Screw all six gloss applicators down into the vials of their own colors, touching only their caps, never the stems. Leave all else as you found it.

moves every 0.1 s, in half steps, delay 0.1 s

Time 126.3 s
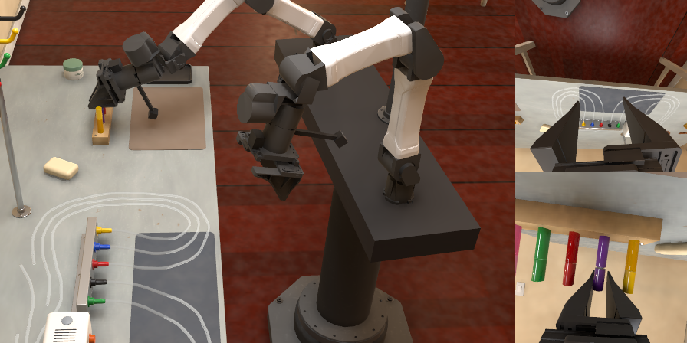C538 R415766649406534494505496400021 L527741544474596492534501406075

R521486510491480503500
R505488538
R493500550496488497500
R487510540501492496500
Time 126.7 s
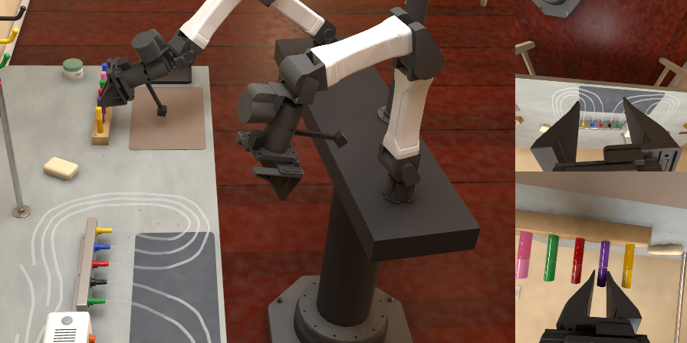C538 R419766652407535488511493401021 L527741544474596492534501406075

R474512534505500495500
R462512532
R454510532511510498500
R457510527511514498500
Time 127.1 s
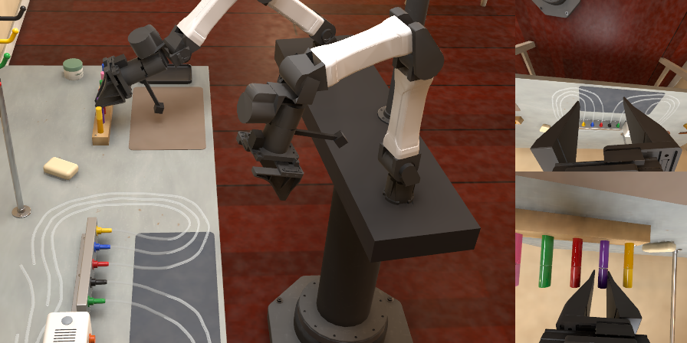C538 R416767653409537481517489402021 L527741544474596492534501406075

R471508501510518500500
R487506471508520499500
R502502458506518501500
R513502451502510500500
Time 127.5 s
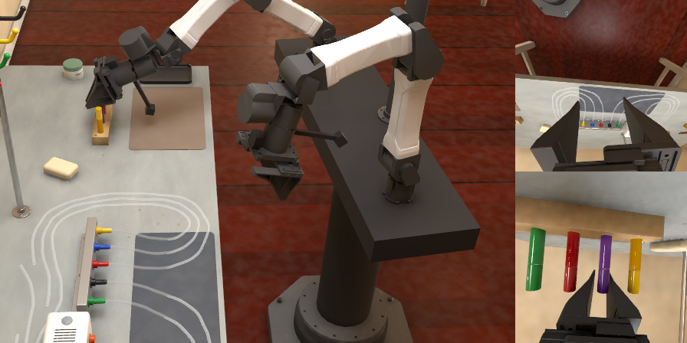C538 R411766649408536485512491401020 L527741544474596492534501406075

R522494469497506504500
R532484469491500506500
R542484469
R546488470487490504500
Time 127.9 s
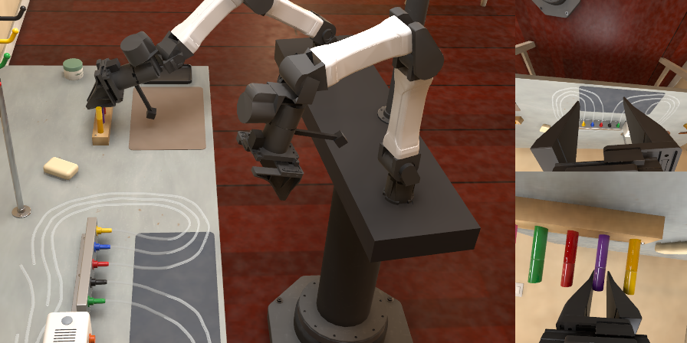C538 R413766648406534493505495400021 L527741544474596492534501406075

R534488478489486502500
R524490490492480501500
R513490494494474501500
R507490497496468501500
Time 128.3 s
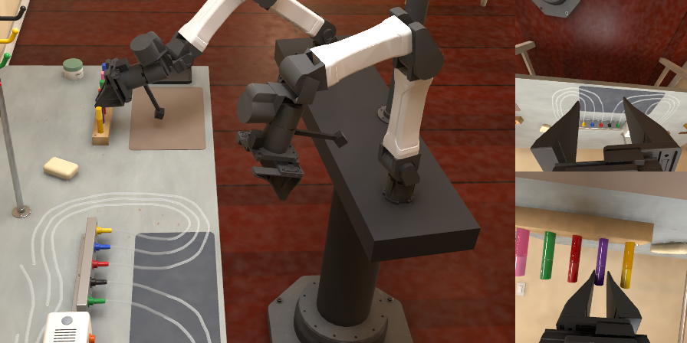C538 R418766650406534491507494400021 L527741544474596492534501406075

R503490494498462502500
R501486492499456504500
R502484490499460504500
R499484492499468504500
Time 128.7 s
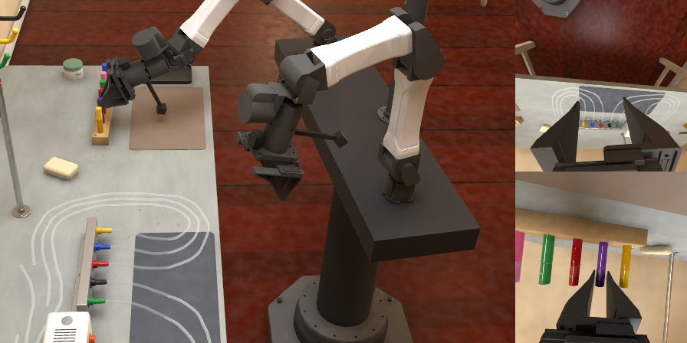C538 R419766651409536478521493402020 L527741544474596492534501406075

R499486492
hold
hold
R499486496499498504491
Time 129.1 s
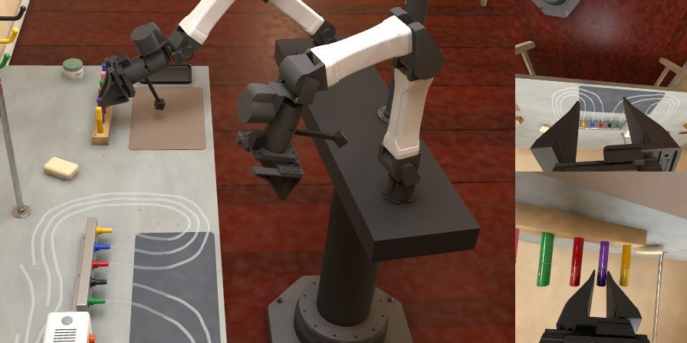C538 R419766651412536469530493405020 L527741544474596492534501406075

R498488502499504504500
R498498510500516500500
R498510520499532496495
R499514526499550494500
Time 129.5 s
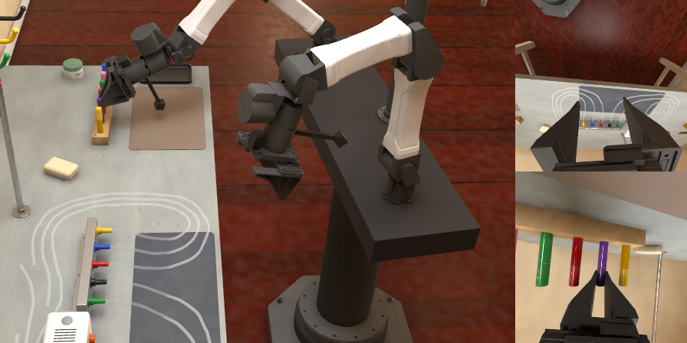C538 R419766651411535470529493405014 L527741544474596492534501406075

R502514533501568494500
R506516536503580494500
R508516536503586494500
R508516532501584496500
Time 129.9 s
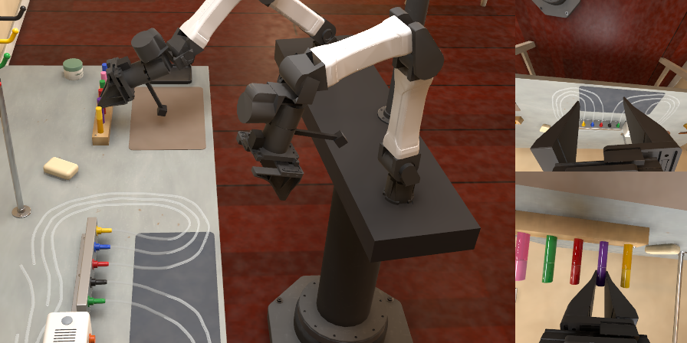C538 R419767651407537491507493401015 L527741544474596492534501406075

R509512528501578496500
R507508519500562498500
R504504511500544500500
R503504507
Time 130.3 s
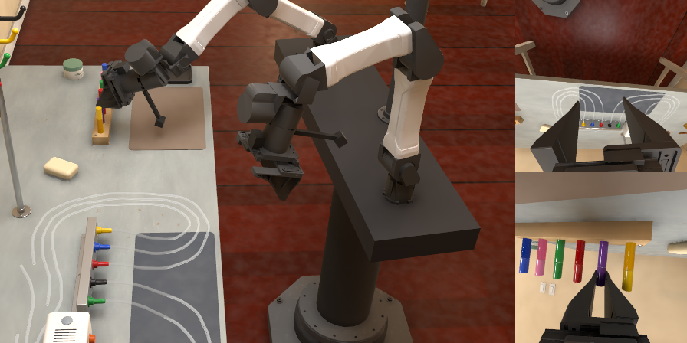C538 R418767651409537520476492403015 L527741544474596492534501406075

hold
hold
R504504503500506500518
R504506501500502500500
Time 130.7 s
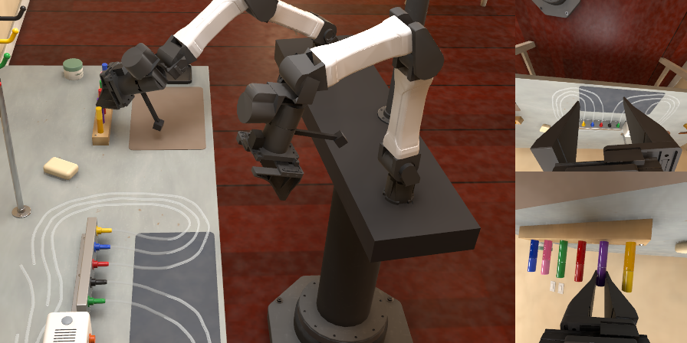C538 R418767651411537526469492405014 L527741544474596492534501406075

R512498500
R523490498
R540472495500502500500
R555454489
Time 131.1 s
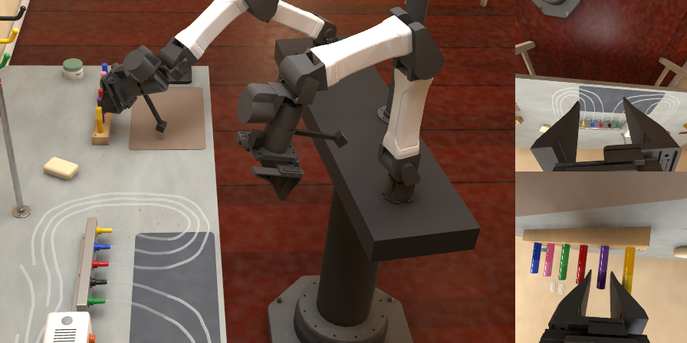C538 R421768651411538526469493405033 L527741544474596492534501406075

R572446484
R588444483500506500500
R599442479
R603442480500506500500
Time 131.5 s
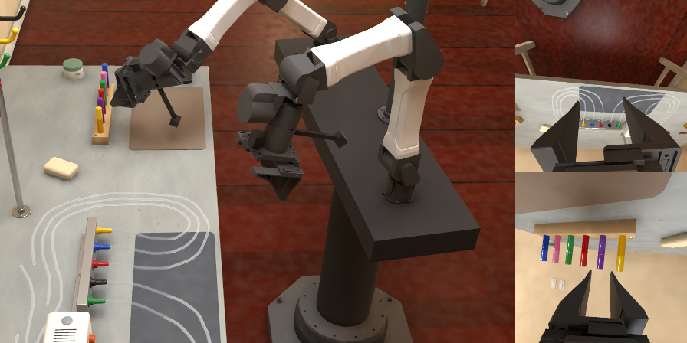C538 R431760647411538525470492405033 L527741544474596492534501406075

R590454486500504500500
R570466492
R543480500
R521490506502504500500
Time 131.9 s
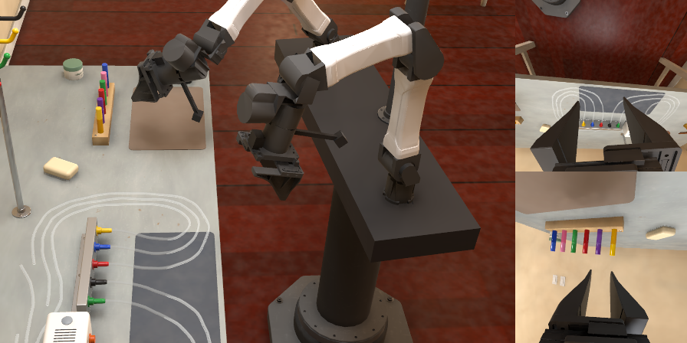C538 R444753643411538524471491405033 L527741544474596492534501406075

R511496508
hold
hold
hold
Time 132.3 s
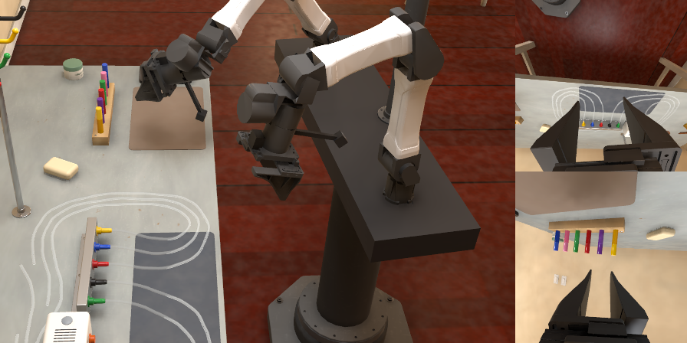C538 R445753643411538525470492405033 L527741544474596492534501406075

hold
hold
hold
hold
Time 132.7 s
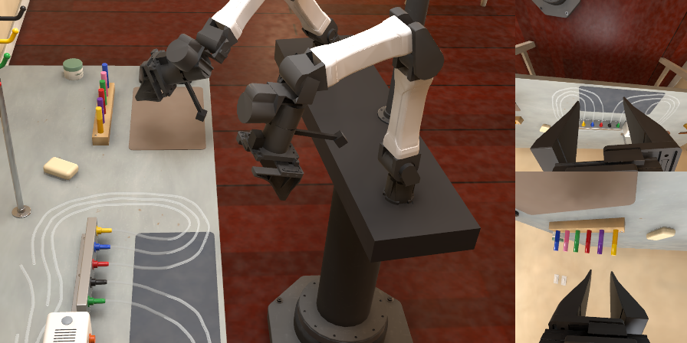C538 R445753643411538525470492405033 L527741544474596492534501406075

hold
hold
hold
hold
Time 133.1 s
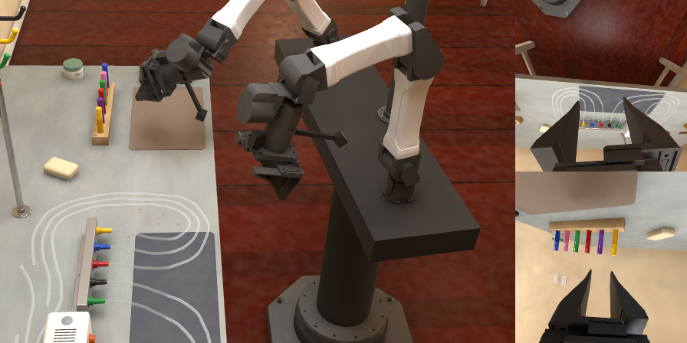C538 R445753643411538525470492405033 L527741544474596492534501406075

done
